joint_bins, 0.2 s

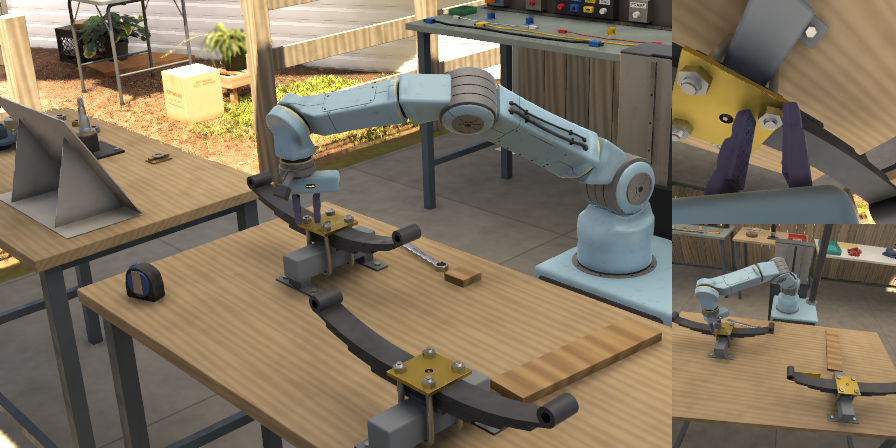R joints 9 53 -53 66 13 94 48, 587 -343 124, 0 0 -100, 73 -69 0, 25. Torso joints 475. Camera 1645 1115 824, -57 -73 -37, -77 64 -7

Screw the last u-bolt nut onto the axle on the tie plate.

136 120 153 129 112 117 60 86 128
